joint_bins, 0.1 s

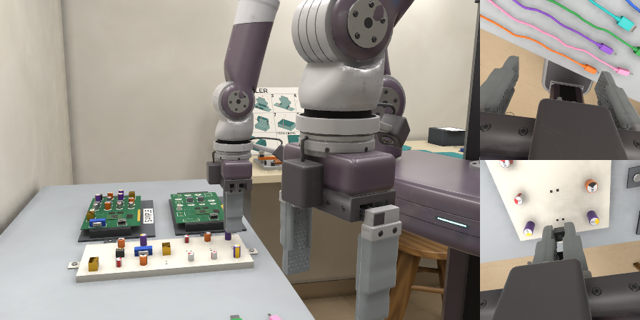R joints 14 12 26 127 0 15 3, 317 -251 47, 1 0 -100, -29 -96 0, 12. L joints -6 15 19 103 0 43 6, 429 149 132, 0 0 -100, 0 -100 0, 94. Torso joints 653. Base. Camera 688 447 319, -47 -86 -19, -88 48 0

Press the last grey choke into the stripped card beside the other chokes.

128 128 128 128 128 129 128 1 128 128 128 128 128 128 128 255 128 128 128 128
